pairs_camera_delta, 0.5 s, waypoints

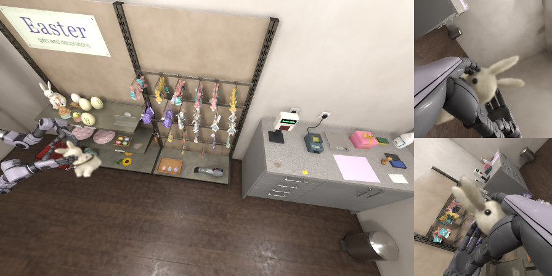R -913 73 1006, 17 -78 60, 96 28 9, 96, tips 14 -3 125, 30 143 97, 5 153 103, -20 145 97, -44 122 85. L -919 49 1026, 9 74 -67, -96 -12 -26, 96, tips 15 12 123, 28 -120 114, 5 -129 119, -16 -99 119, -42 -114 94. Base. Camera 1194, 5 -60 -80

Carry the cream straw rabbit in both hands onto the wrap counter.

R: position x=-1 y=-2 z=+1 rotation rx=+0.3 ry=-0.3 rz=-0.3 thumb thumb_x=+0 thumb_y=+1 thumb_z=+0 index index_x=+1 index_y=+0 index_z=+1 middle middle_x=+0 middle_y=+0 middle_z=-1 ring ring_x=+1 ring_y=-1 ring_z=+0 little little_x=+0 little_y=+0 little_z=+1 | L: position x=+0 y=+1 z=-1 rotation rx=-0.3 ry=+0.4 rz=+0.1 thumb thumb_x=+0 thumb_y=+0 thumb_z=+0 index index_x=+0 index_y=+1 index_z=+1 middle middle_x=+0 middle_y=+2 middle_z=+2 ring ring_x=+1 ring_y=+11 ring_z=+6 little little_x=+0 little_y=+0 little_z=-1 | base forward=+1 left=+7 turn_left=-0.5
